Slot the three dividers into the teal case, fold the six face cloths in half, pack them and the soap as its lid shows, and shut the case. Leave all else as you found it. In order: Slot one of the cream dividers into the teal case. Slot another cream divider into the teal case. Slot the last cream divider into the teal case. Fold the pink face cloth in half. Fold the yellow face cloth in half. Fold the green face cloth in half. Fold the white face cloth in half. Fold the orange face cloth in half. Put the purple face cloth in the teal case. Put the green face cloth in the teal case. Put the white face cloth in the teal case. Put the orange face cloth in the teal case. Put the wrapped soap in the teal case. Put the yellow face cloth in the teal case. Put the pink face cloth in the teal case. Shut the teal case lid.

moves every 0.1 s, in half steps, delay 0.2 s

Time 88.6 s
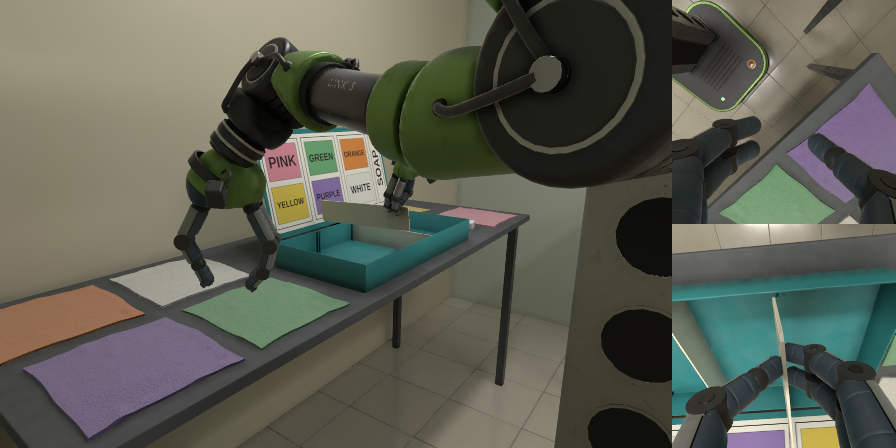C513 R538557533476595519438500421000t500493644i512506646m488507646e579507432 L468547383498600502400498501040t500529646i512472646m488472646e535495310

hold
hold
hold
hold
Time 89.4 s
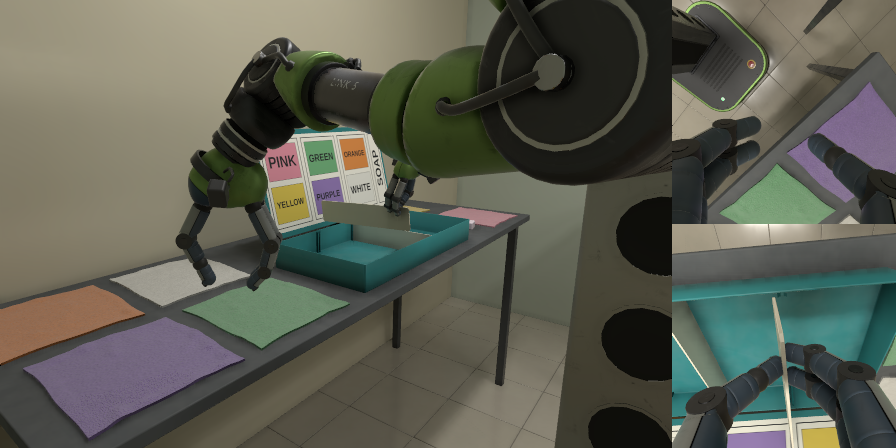C513 R538558533476595518438500421000t500493644i512506646m488507646e579507432 L468547383498600501400498501040t500529646i512472646m488472646e535495310

R493518504492500515500
R493524506491500513500
R493526506495500510500
R493526506
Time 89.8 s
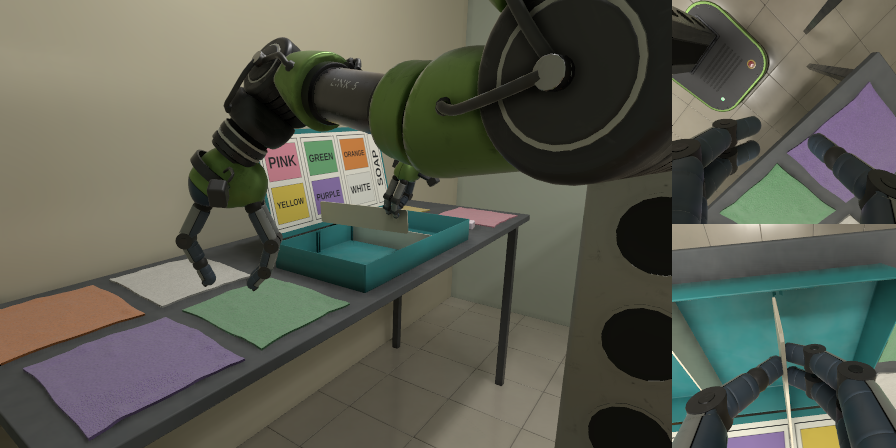C513 R537560534470594515439492421000t500493644i512506646m488507646e578507434 L468547383498600501400498501040t500529646i512472646m488472646e535495310

R495522504
R498516501
R500510500
hold
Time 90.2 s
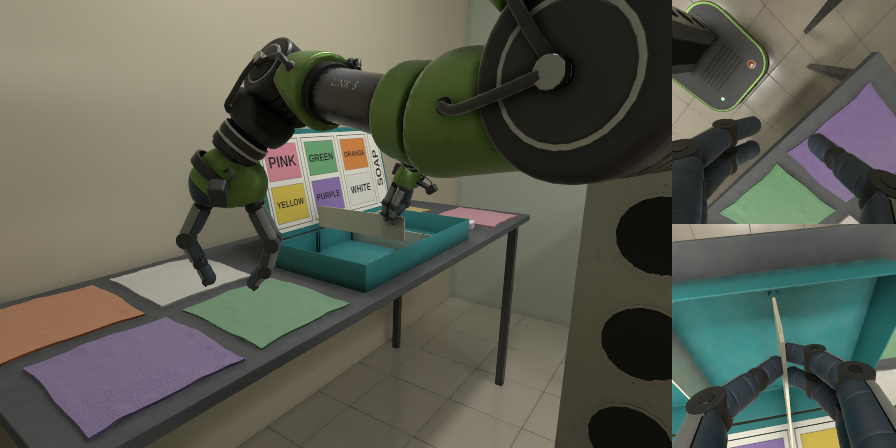C513 R536564535467594513439489422000t500493644i512506646m488507646e578507435 L468547383498600501400498501040t500529646i512472646m488472646e535495310

R500502500
hold
hold
hold
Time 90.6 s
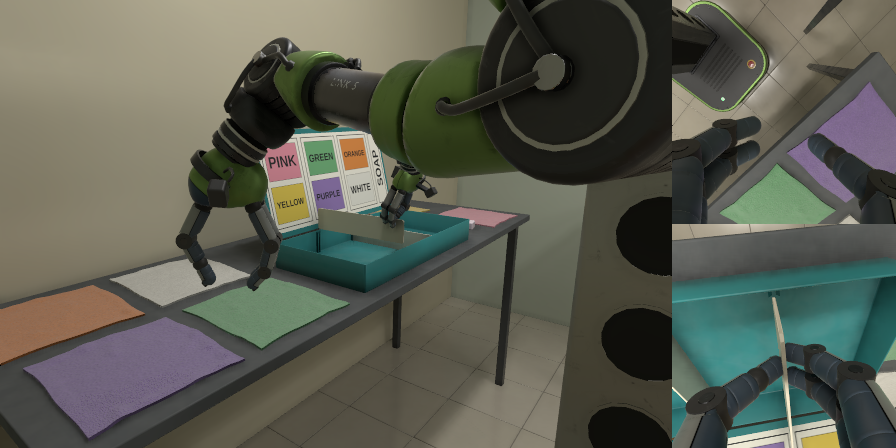C513 R535566535467594513439489422000t500493644i512506646m488507646e578507435 L468547383498600501400498501040t500529646i512472646m488472646e535495310

R499500498501498502500
R499504496
R499510496
R501514498
R501516498
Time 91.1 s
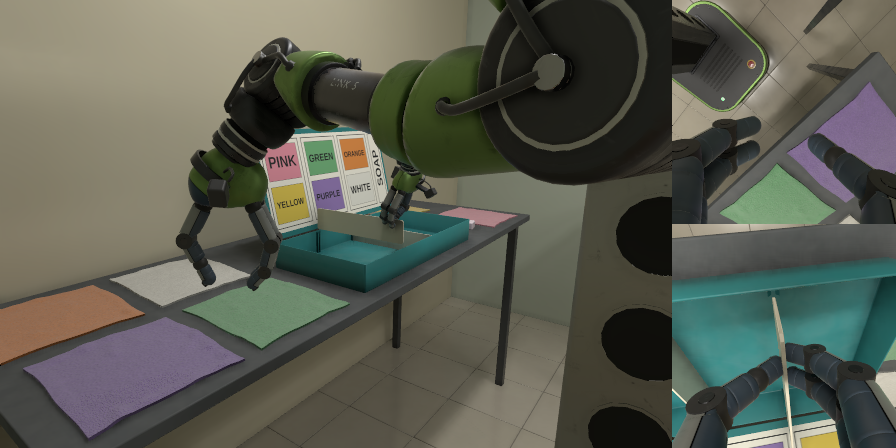C513 R535566535466593513440489421000t500493644i512506646m488507646e578507435 L468547383498600501400498501040t500529646i512472646m488472646e535495310

R502518499500500500500
R500520500
R500522500
R501526498
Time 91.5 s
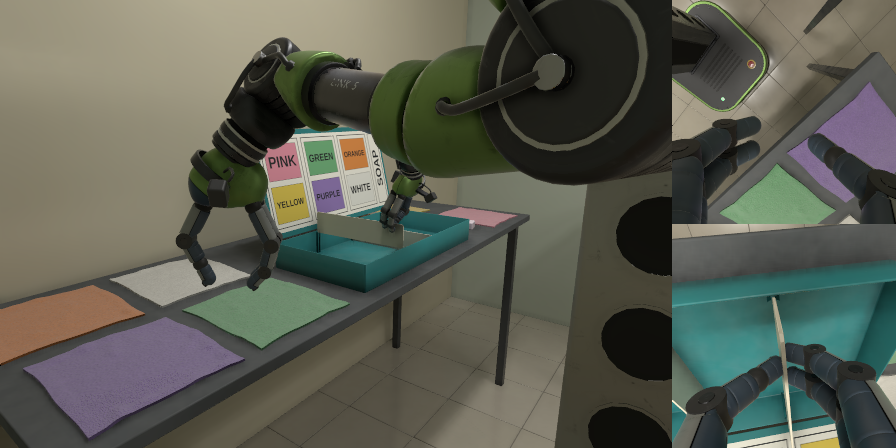C513 R535569535466593512440489421000t500493644i512506646m488506646e578507436 L468547383498600501400498501040t500529646i512472646m488472646e535495310

R501526498
R501530498
R500530500
R500532500
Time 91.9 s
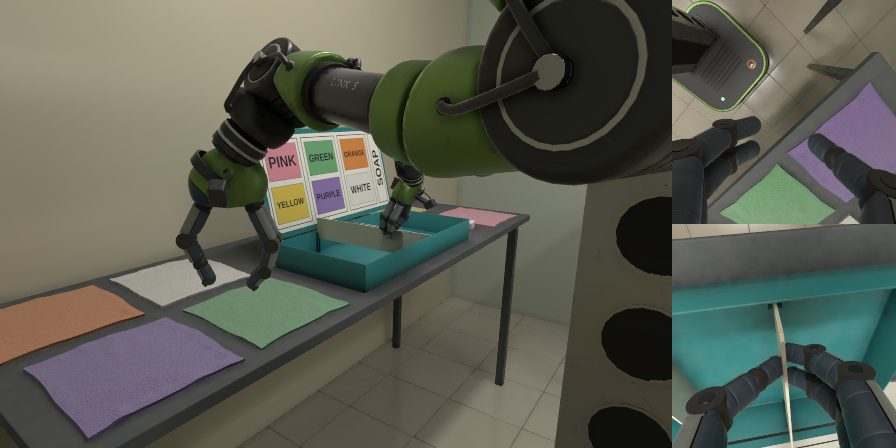C513 R535573535467593512440489421000t500493644i512506646m488506646e578507436 L468547383498600501400498501040t500529646i512472646m488472646e535495310

R502530499
R502528499
R501524498
R500520500
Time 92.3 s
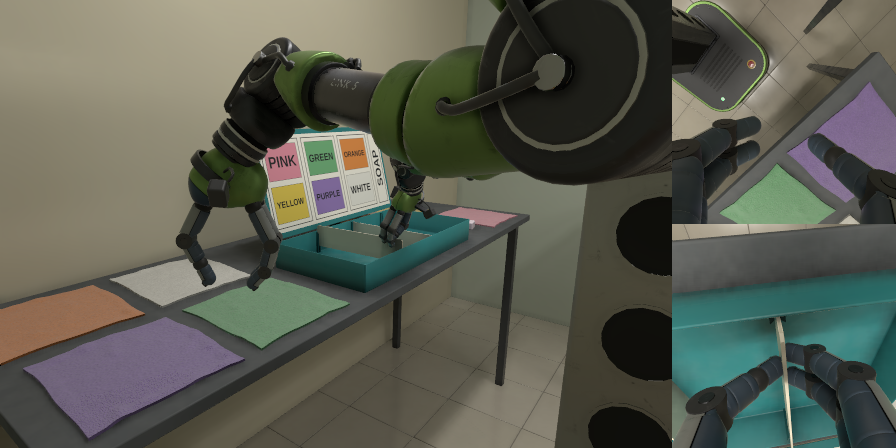C513 R535579535466593512440489421000t500493644i512506646m488506646e577507437 L468547383498600501400498501040t500529646i512472646m488472646e535495310

R501516498
R500512500
R501510498t500524487i500477487m500473483
hold
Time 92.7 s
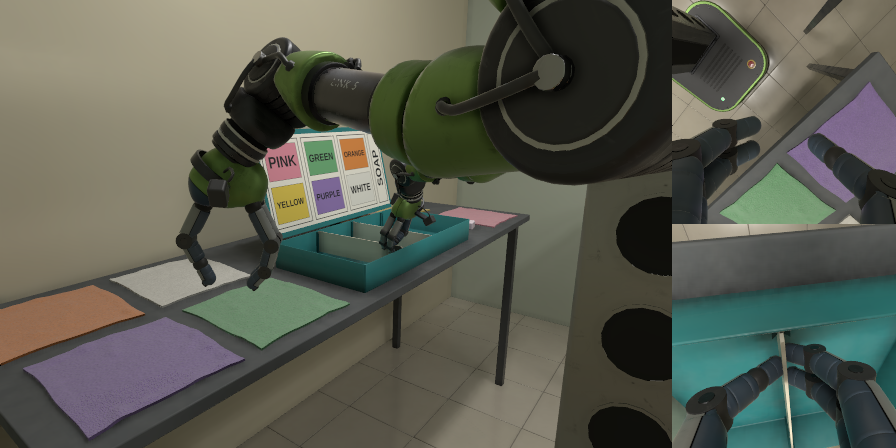C513 R535583535466593512440489421000t500493644i512506646m488506646e577507438 L468547383498600501400498501040t500529646i512472646m488472646e535495310

R501504498
R501504498
hold
hold
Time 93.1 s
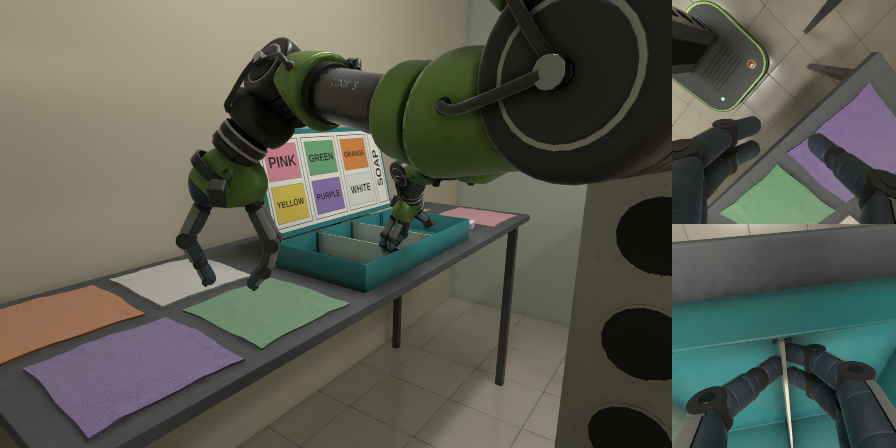C513 R535584535466593513440489421000t500493644i512506646m488506646e577507438 L468547383498600502400498501040t500529646i512472646m488472646e535495310

R502502499t500518491i500483491m500480489
R502500499t500506497i500494497m500493496
Rt500499500i500501500m500501500
R501496498t500498500i500502500m500502500
R499486498498500499500t500497500i500503500m500503500
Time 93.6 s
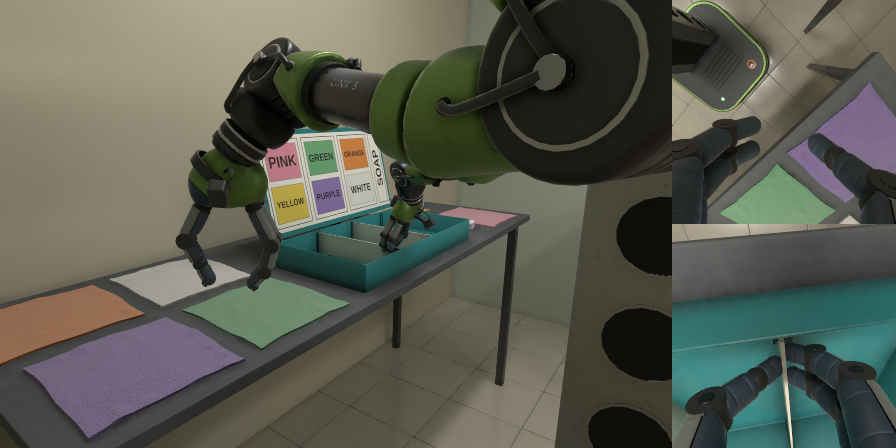C513 R535584535466593512440489421000t500491645i512507646m488508646e577507438 L468547383498600501400498501040t500529646i512472646m488472646e535495310

R499470498t500496500i500503500m500503500
R497442503500500500500t500492500i500507500m500507500
R495424504504500501500t500494500
R486420508516496499500i500505500
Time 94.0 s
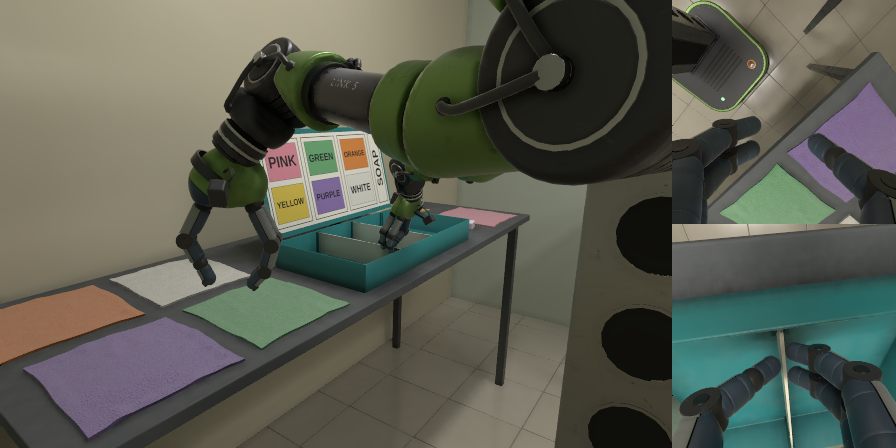C513 R535580535467594512440488421008t500487645i512511646m488512646e577507437 L468547383498600501400498501040t500529646i512472646m488472646e535495310

R476430511527490500500
R470446513535486498500t500499501
R469460515537484497500
R470470517536482496500m500501500
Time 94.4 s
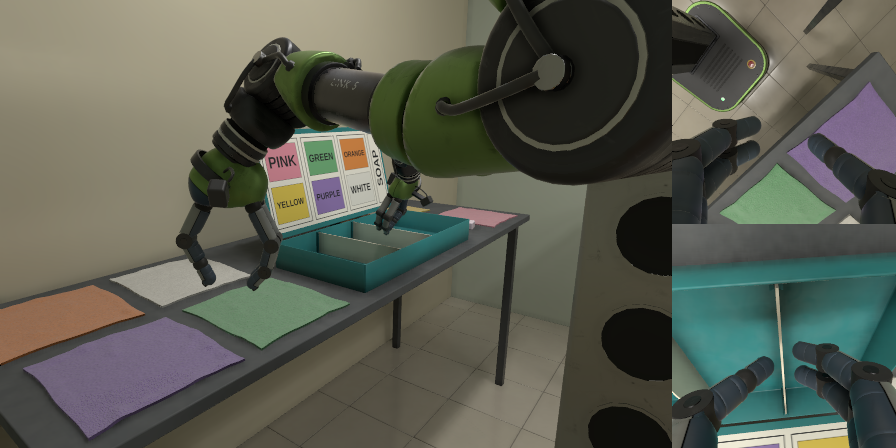C513 R531568537466592522443499418016t500483645i512516646m488516646e579507434 L468547383498600501400498501040t500529646i512472646m488472646e535495310

R471476515536480496500
R473482514536478496500
R474486512536478496500
R476488511534476496500
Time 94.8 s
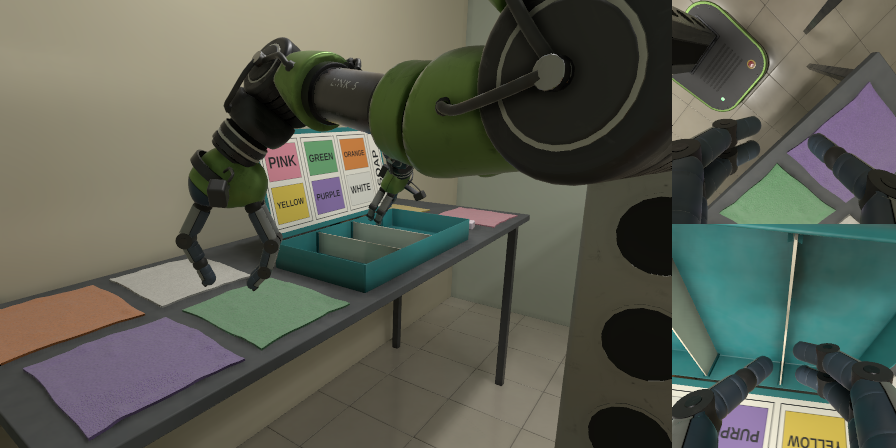C513 R526563541466586538453519414017t500482646i512516646m488517646e581507431 L468547383498600501400498501040t500529646i512472646m488472646e535495310

R480490510532476497500
R480490510530472497500
R482494510530472497500
R484494511528470496500
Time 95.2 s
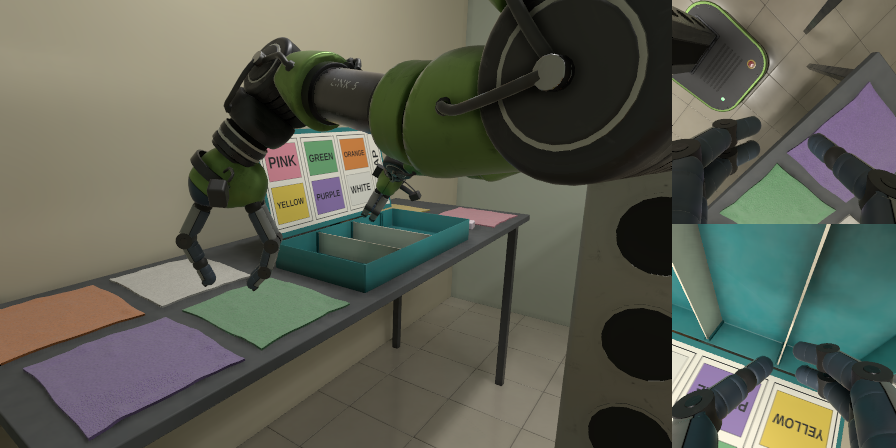C513 R522561543462578549467538413017t500482646i512516646m488517646e582507428 L468547383498600501400498501040t500529646i512472646m488472646e535495310

R486494508526468496500
R486494510522464496500
R486494508520462496500
R486494510515462494500
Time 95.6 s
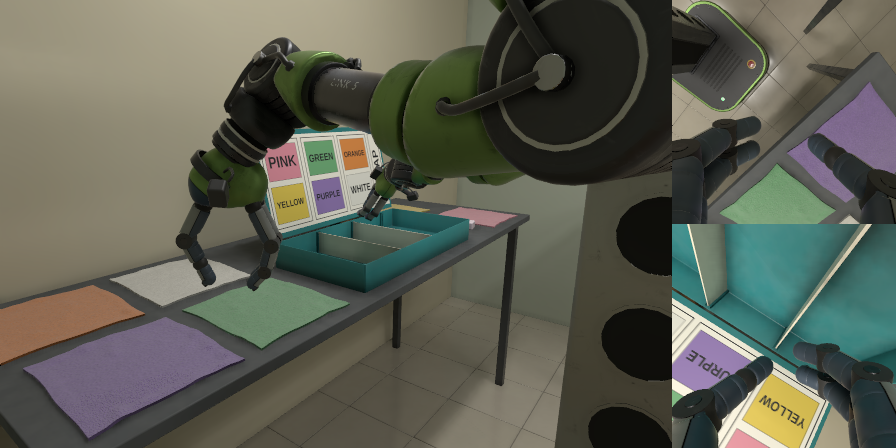C513 R519560545454571553484552416017t500482646i512516646m488517646e582507428 L468547383498600501400498501040t500529646i512472646m488472646e535495310

R488494510510462493500
R486494510506462492500
R486492510503460491500
R488494510501460489500
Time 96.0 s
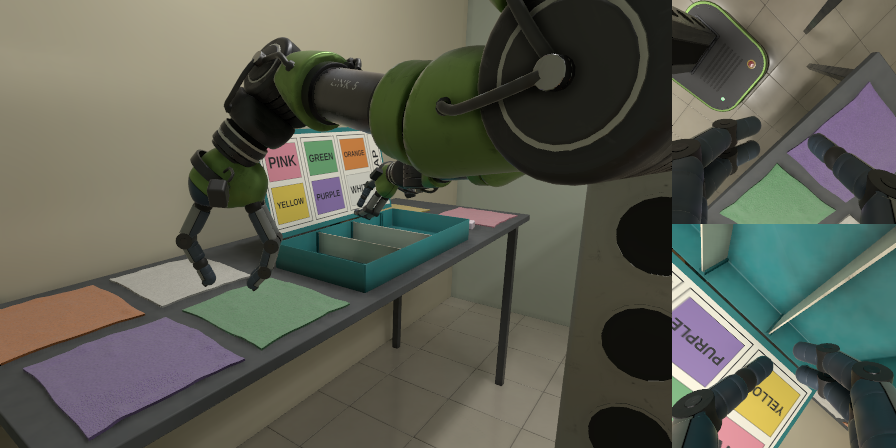C513 R516559547445570546506558419017t500482646i512516646m488517646e580507430 L468547383498600501400498501040t500529646i512472646m488472646e535495310

R490496509496462487500
R490496509494462485500
R490496509490464482500
R490496509488466481500
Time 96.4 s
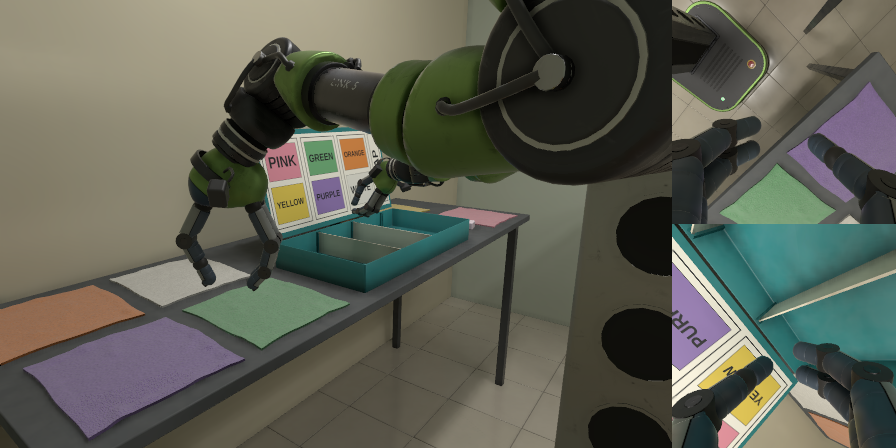C513 R514558548441574532529556422017t500482646i512516646m488517646e577507437 L468547383498600501400498501040t500529646i512472646m488472646e535495310

R490496509486468479500
R490496509485470477500
R492496509482472476500
R492496507480474475500
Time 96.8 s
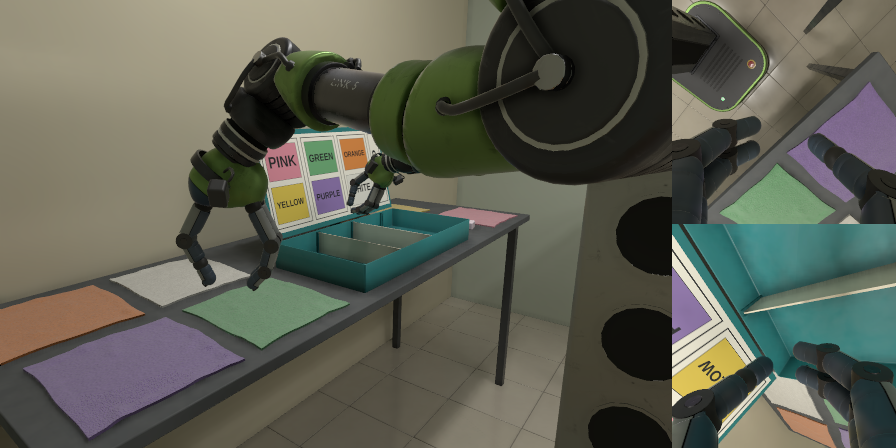C513 R512558549446583515550545426017t500482646i512516646m488517646e575507446 L468547383498600501400498501040t500529646i512472646m488472646e535495310

R492496507479476473500
R492494507479478473500
R492496507477478471500
R492496507475480472500
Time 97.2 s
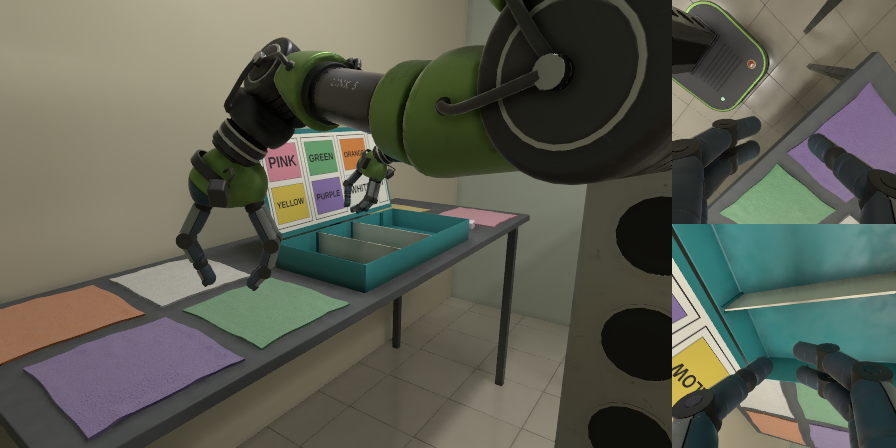C513 R511558550459591497567528431017t500482646i512516646m488517646e571504458 L468547383498600501400498501040t500529646i512472646m488472646e535495310

R492496507475484472500
R493496504479488477500
R494496502484492482500
hold
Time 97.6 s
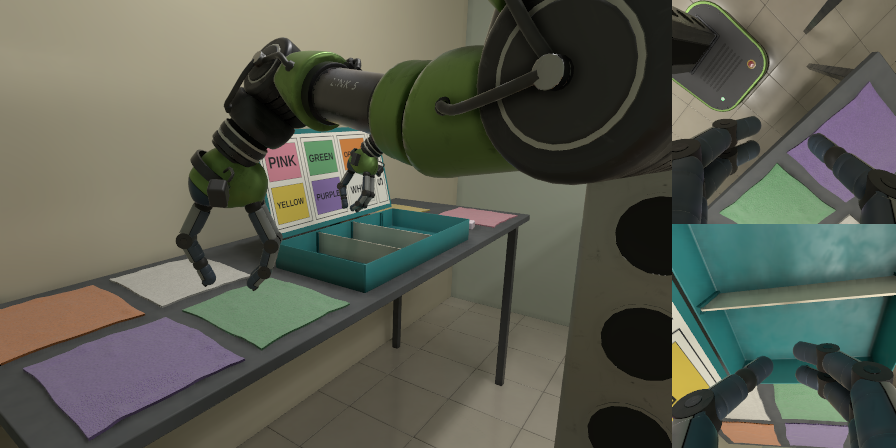C513 R509558551475595480576506436017t500482646i512516646m488517646e566500470 L468547383498600501400498501040t500529646i512472646m488472646e535495310

R501496498496498495500
hold
hold
hold
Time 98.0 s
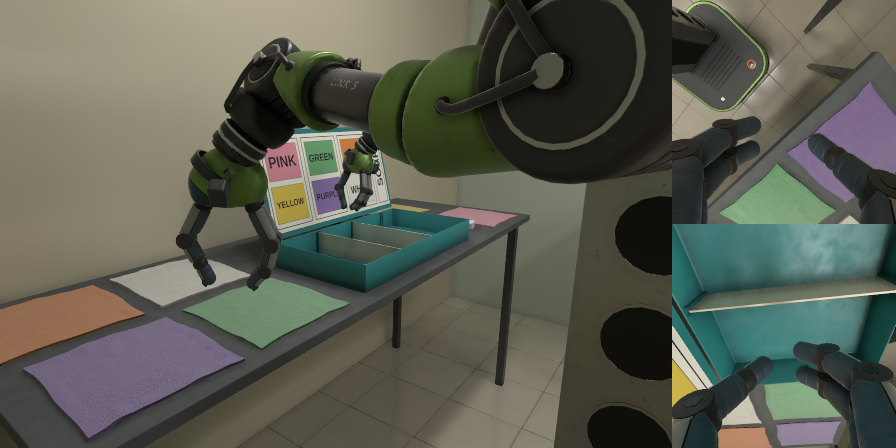C513 R509558551480595476578500437017t500482646i512516646m488517646e564498473 L468547383498600501400498501040t500529646i512472646m488472646e535495310

hold
B501496500
B501490500
B502483500
B503475500
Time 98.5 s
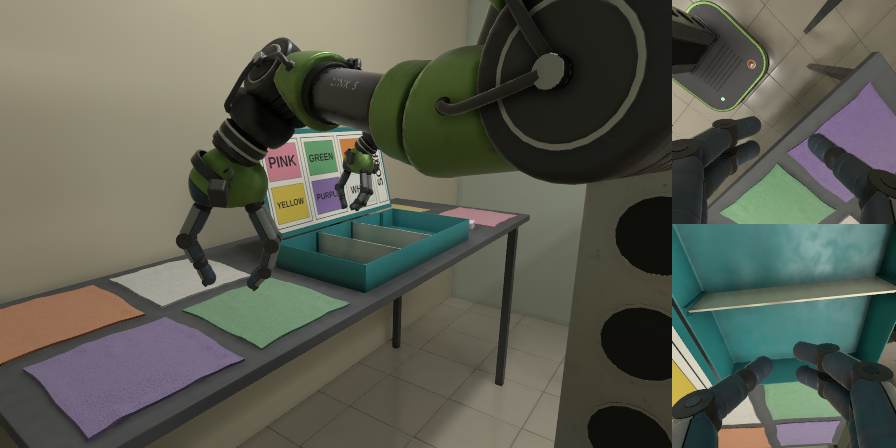C513 R509558552481595476578500437017t500482646i512516646m488517646e565498475 L468547383498600502400498501040t500529646i512472646m488472646e536495312

B505468500
B506462500
B507456500
B507450500
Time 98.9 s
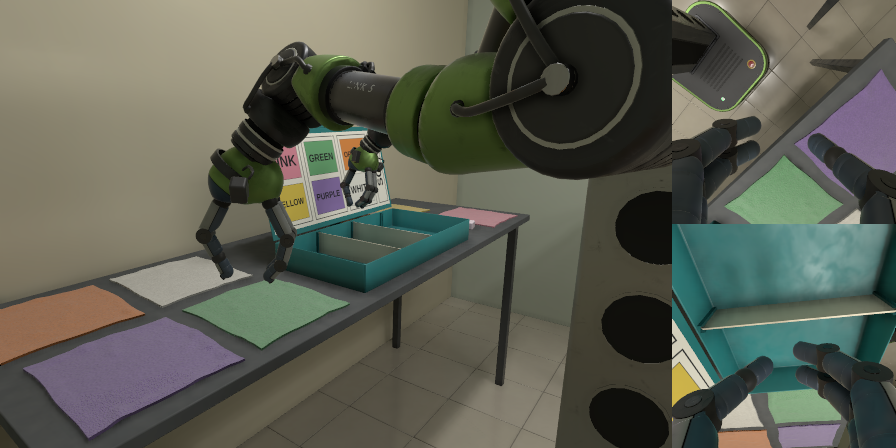C513 R515558562481595476578500437017t500482646i512516646m488517646e571498486 L474547393498600502400498501040t500529646i512472646m488472646e542495323

B507446500
B508442500
B509438500
B509436500
